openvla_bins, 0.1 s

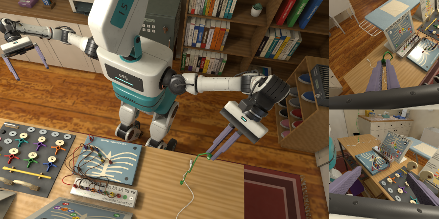R -647 -184 1038, 49 87 -2, -83 46 -31, 128. L 150 139 665, -54 75 39, -63 -66 40, 11. Base. Camera 1145, 2 -53 -84

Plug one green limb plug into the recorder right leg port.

128 128 128 128 128 128 255 128 128 128 128 128 128 0 128 128 128
